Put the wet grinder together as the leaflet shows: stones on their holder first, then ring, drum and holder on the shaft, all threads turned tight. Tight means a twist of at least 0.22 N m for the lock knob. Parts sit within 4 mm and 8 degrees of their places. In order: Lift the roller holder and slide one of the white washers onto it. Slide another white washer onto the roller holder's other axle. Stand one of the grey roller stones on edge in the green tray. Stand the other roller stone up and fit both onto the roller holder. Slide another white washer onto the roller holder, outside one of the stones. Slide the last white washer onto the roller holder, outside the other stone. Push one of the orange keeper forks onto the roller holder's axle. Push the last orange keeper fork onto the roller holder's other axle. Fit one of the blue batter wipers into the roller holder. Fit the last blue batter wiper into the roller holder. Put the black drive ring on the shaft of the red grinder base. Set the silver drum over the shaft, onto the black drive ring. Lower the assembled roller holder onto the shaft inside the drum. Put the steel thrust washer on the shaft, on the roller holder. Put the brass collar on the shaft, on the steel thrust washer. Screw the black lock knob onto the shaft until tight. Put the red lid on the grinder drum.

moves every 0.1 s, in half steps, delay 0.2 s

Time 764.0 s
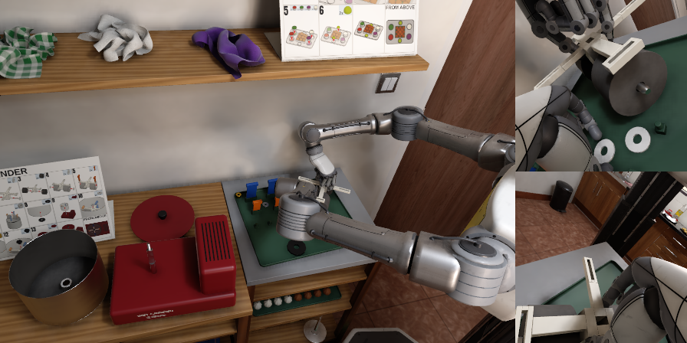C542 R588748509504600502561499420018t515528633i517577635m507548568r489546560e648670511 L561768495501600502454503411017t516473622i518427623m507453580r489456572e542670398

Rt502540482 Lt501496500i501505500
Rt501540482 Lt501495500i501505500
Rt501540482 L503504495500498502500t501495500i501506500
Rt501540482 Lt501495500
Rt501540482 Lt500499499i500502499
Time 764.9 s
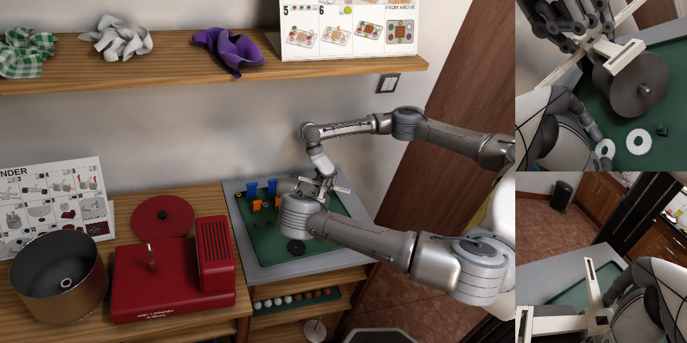C542 R588748509504600502561499420018t515528633i517577635m507548568r489546560e648670511 L561768495501600503455503411010t517468622i518430623m507453579r489456571e542670399

Rt501540482 Lt500496499m500500497r500500497
Rt501540482 Lt500496499m500500497r500500497
Rt501540482
Rt501540482 Lt500496499m500500497r500499497
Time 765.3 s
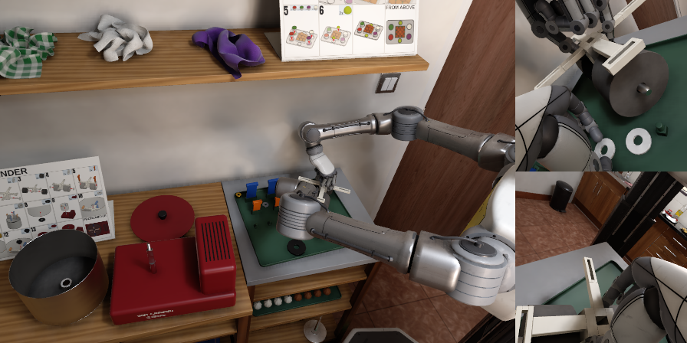C542 R588748509504600502561499420018t515528633i517577635m507548568r489546560e648670511 L561768495501600502455502411010t517467622i518430623m507453574r489456566e542670399

Rt501540482
Rt501540482 L503496495500500500500
Rt501540482 Lt500496499m500499498r500499498
Rt501540482 L501494494
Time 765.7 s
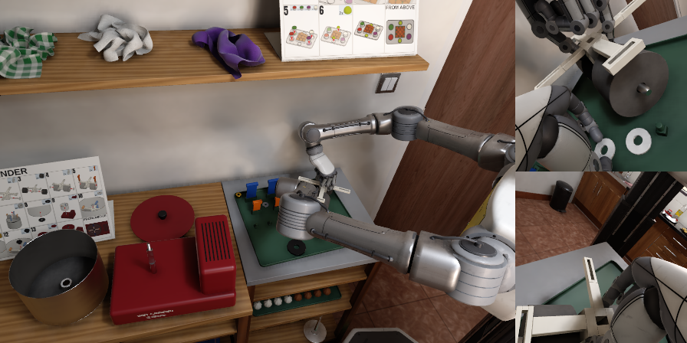C542 R588748509504600502561499420018t515528633i517577635m507548568r489546560e648670511 L561768495501600502455502411010t517468622i518430623m507453571r489455563e542670398

Rt501540482 L501486494t500497499i500503499m500499500r500499499
Rt501540482 L503480495r500500501
Rt501540482 L503476497i500502499m500501502r500501502
Rt501540482 L503476495m500501502r500501502
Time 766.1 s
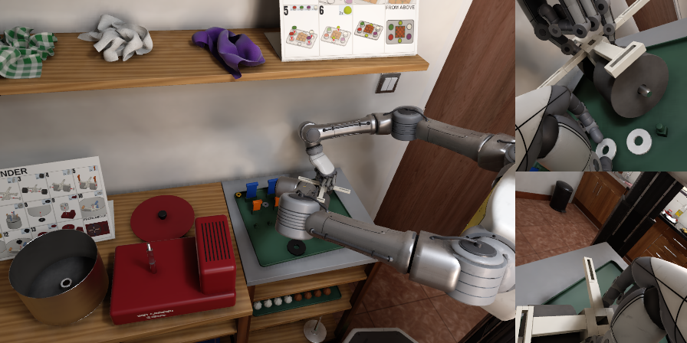C542 R588748509504600502561499421018t515528633i517577635m507548568r489546560e648670511 L561766494501600502455502411010t517467622i518431623m507452571r489455563e541668398

Rt501540482 L504474493500498500500m500501502r500500502
Rt501540482 L503474488500496500500
Rt501540482 L501476482500492500500
Rt501540482 L501480471500486500500
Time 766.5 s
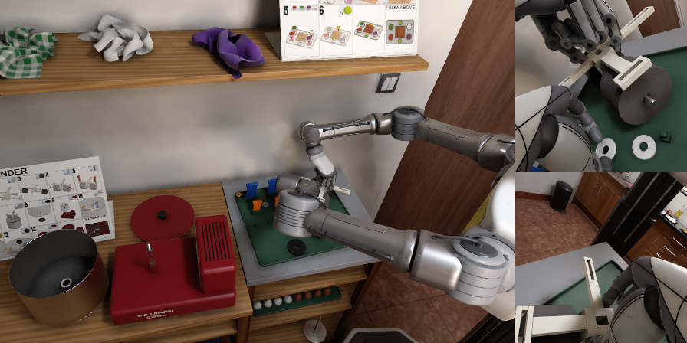C542 R588748509504600502561499420018t515528633i517577635m507548568r489546560e648670511 L561762494501600502456502410009t517467622i518431623m507453573r489455565e540664397

Rt501540482 L504488462500484500500
Rt501540482 L506498454500482500500
Rt501540482 L503508455500480498500
Rt501540482 L500514459500482498500t500497500i501503499
